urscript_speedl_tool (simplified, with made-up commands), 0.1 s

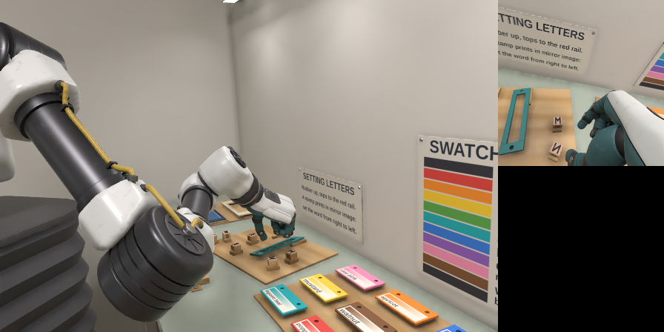R 34 306 807, -6 92 40, 99 0 15, 19, tips 15 23 124, 15 71 126, 6 44 74, -10 40 66, -22 39 59. Base. Camera 409, -1 18 98, 100 7 0

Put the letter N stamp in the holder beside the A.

speedl(in_tool([-0.017, -0.001, 0.119, 0.00, 0.00, 0.00]), a=5)
rq_move(218)
set_thumb([0.000, 0.030, -0.005])
set_index([0.006, -0.032, -0.005])
set_middle([0.000, -0.001, -0.016])
set_ring([0.000, 0.000, 0.000])
set_little([-0.002, 0.000, -0.009])
set_base([0.000, 0.000, 0.00])
